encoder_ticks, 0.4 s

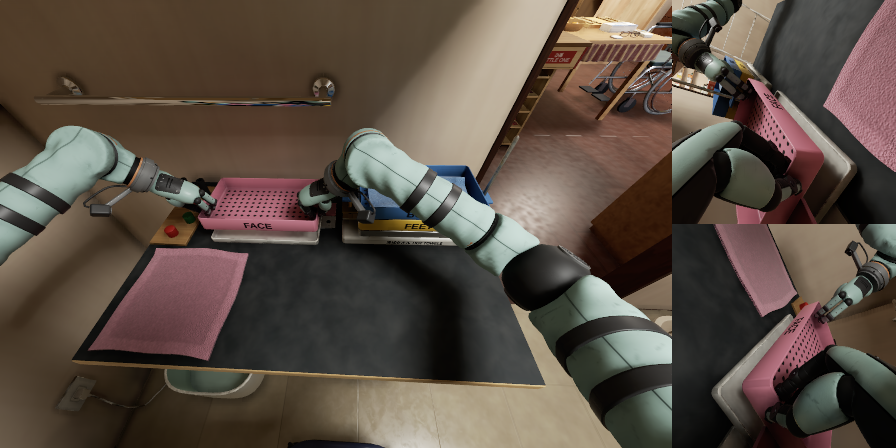R joints 82 24 -45 81 90 -81 -11, 602 72 81, 31 0 -95, 0 100 0, 0, tips 12 34 104, 18 43 105, 2 44 105. L joints 58 72 -29 83 133 -85 -56, 602 327 81, 32 0 -95, 0 100 0, 0, tips 13 -37 103, 18 -46 105, 4 -47 105. Torso joints 129. Base. Head 3 32. Camera 233 7 470, 66 4 -75, 5 -100 -1
2980,2319,1541,2966,3069,1130,1918,0,12,34,104,18,43,105,2,44,105,2704,2862,1719,2993,3561,1080,1416,0,13,-37,103,18,-46,105,4,-47,105,129,0,0,2048,2083,2412

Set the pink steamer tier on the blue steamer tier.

3060,2353,1558,3000,3146,1060,1993,0,19,69,81,15,20,91,4,31,98,2777,2914,1725,3018,3626,1015,1497,0,18,-68,82,16,-24,92,4,-34,98,129,0,0,2048,2084,2411
